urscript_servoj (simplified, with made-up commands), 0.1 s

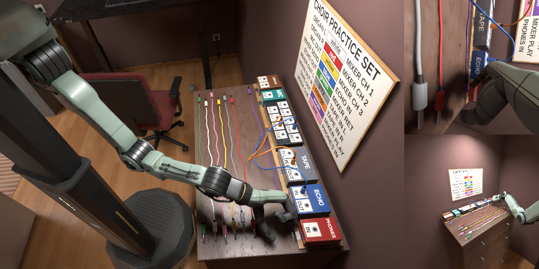R joints 100 30 81 17 -56 -84, -28 -760 35, -48 -60 -64, 80 -60 -4, 45, tips 19 12 147, 20 100 148, 8 52 90, -13 49 80. Torso joints 682. Base. Camera -319 -712 797, 57 32 -76, 36 -92 -12
servoj([1.7514, 0.5248, 1.4198, 0.2978, -0.9816, -1.4650])
rq_move(155)
set_thumb([0.019, 0.012, 0.147])
set_index([0.020, 0.100, 0.148])
set_middle([0.008, 0.052, 0.090])
set_ring([-0.013, 0.049, 0.080])
set_torso([0.682])
set_base([0.000, 0.000, 0.0000])

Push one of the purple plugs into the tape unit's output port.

servoj([1.7520, 0.5189, 1.3990, 0.3072, -0.9546, -1.4774])
rq_move(154)
set_ring([-0.013, 0.049, 0.079])
